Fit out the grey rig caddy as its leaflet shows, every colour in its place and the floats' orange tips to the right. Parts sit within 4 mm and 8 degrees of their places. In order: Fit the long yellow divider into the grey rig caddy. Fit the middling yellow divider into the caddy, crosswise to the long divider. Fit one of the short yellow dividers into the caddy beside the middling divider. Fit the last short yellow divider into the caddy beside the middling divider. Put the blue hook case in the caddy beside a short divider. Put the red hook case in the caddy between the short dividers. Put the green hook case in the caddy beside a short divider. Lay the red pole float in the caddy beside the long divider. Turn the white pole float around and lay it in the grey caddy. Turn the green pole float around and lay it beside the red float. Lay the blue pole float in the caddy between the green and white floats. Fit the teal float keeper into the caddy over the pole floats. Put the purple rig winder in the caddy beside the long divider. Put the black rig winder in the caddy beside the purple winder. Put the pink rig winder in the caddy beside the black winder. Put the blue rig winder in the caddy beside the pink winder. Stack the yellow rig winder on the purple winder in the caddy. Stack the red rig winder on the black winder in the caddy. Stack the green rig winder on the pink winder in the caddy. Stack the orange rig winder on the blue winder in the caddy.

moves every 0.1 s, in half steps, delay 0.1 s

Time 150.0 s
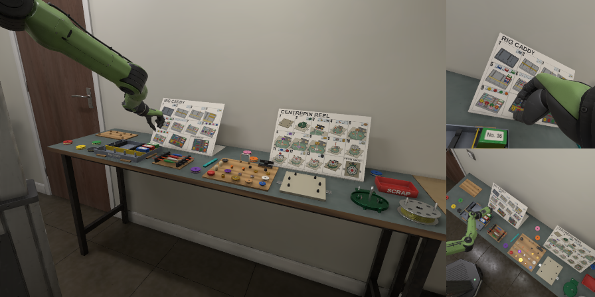C519 R414581561505594534560470574014t515532625i524562625m506561625r490540566e423513464

R495534467490466493500
R493536465488464492500
R495534461488464492500
R494534457488464492500
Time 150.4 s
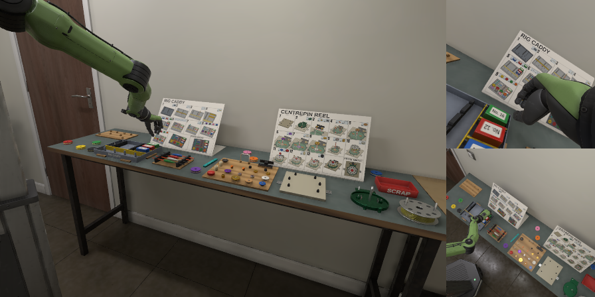C519 R413588554503596527538474589014t515532625i524562625m506561625r490540566e428511460

R495532453487464494500
R495532451489464495500
R497528453488468497500
R497522460490474497500
